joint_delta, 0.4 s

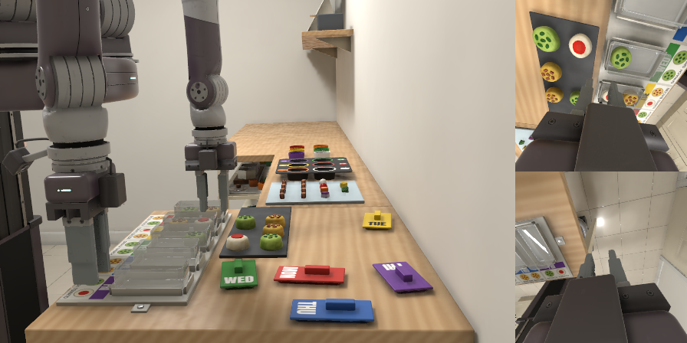R joints 47 34 45 110 0 -9 -48, 225 -369 109, 0 0 -100, 0 -100 0, 28. L joints -30 30 63 86 13 2 -73, 302 46 80, 0 0 -100, -100 0 0, 30. Torso joints 915. Base. Camera 487 -948 330, -9 98 -18, 100 9 -4

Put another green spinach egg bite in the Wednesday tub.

R501501500499501501498500 L672555448491406506423520 B500500500
